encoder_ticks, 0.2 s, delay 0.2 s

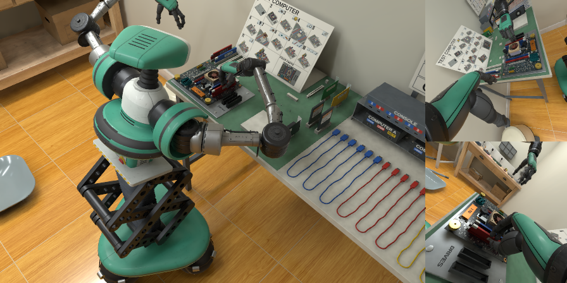R joints 102 50 -75 113 116 -58 -32, 460 -10 916, 0 21 -98, 0 98 21, 5, tips 15 37 125, 24 57 126, 7 56 125, -10 40 66, -22 39 59. L joints 1 98 43 97 128 -89 -41, 457 366 1032, 0 0 -100, -49 87 0, 95, tips 15 7 124, 24 -101 125, 6 -104 125, -10 -40 66, -21 -39 59. Torso joints 126. Base. Camera -412 -952 1964, 43 51 -74, 76 -65 -1
3213,2615,1190,3332,3364,1390,1685,5,15,37,125,24,57,126,7,56,125,-10,40,66,-22,39,59,2061,3161,2537,3156,3505,1040,1585,95,15,7,124,24,-101,125,6,-104,125,-10,-40,66,-21,-39,59,126,0,0,2048

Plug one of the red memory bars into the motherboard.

3242,2630,1216,3329,3383,1346,1713,7,15,36,125,24,57,126,6,59,126,-10,40,66,-21,39,59,1955,3296,2537,3125,3617,1146,1474,55,15,-16,124,23,-81,126,6,-83,125,-10,-40,66,-22,-39,59,126,0,0,2048
